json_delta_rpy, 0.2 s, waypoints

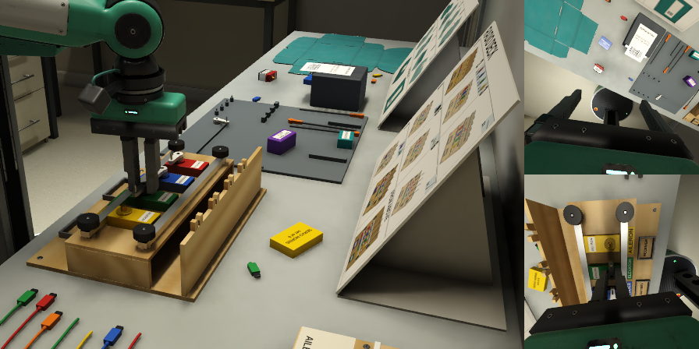R 381 -594 80, 1 0 -100, -99 16 -1, 14. L 562 112 319, 0 0 -100, 0 -100 0, 110. Base. Camera 526 -1298 431, 2 90 -43, 100 0 3

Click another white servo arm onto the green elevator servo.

{"right": {"position": {"x": -0.7, "y": 0.2, "z": -14.7}, "rotation": {"roll": 0.1, "pitch": 0.1, "yaw": 0.1}, "grip": 0.00}, "left": {"position": {"x": 0.8, "y": -0.4, "z": -0.4}}}
